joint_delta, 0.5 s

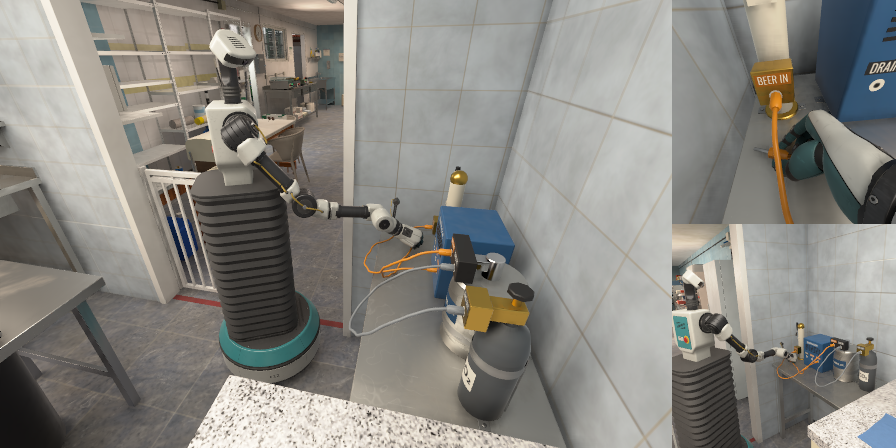R joints 33 7 51 8 -29 54, 680 -283 16, 47 48 -74, 71 -70 0, 5, tips 15 31 125, 16 60 126, 7 43 74, -10 41 66, -22 39 59. Torso joints 392. Base. Camera 101 -1275 711, 19 85 -49, 97 -23 -1

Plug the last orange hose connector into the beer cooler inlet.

R478511556499463511495t504537483i507464481m500500494r500500495l501500497 B500500500
